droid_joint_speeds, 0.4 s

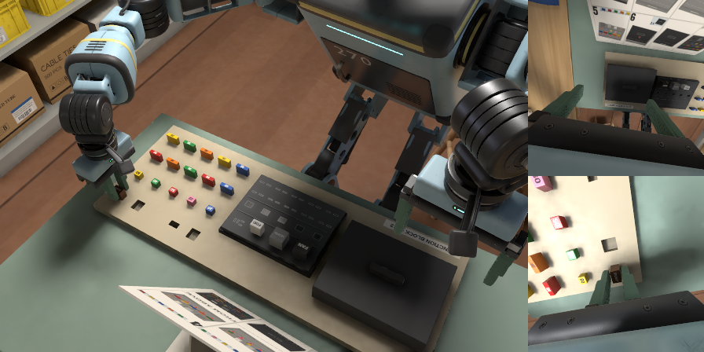R joints 124 35 -94 68 91 -86 -64, 645 -275 41, 0 0 -100, 99 12 0, 20. L joints 154 47 -97 80 108 -108 35, 555 332 285, 0 0 -100, 0 -100 0, 110. Torso joints 294. Camera 941 368 819, -49 -42 -76, -61 79 -3

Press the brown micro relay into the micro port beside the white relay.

[-0.01, -0.01, 0.00, -0.02, 0.00, 0.01, 0.00, 1.00, 0.00, 0.00, 0.00, 0.00, 0.00, 0.00, 0.00, 0.00, 0.000]
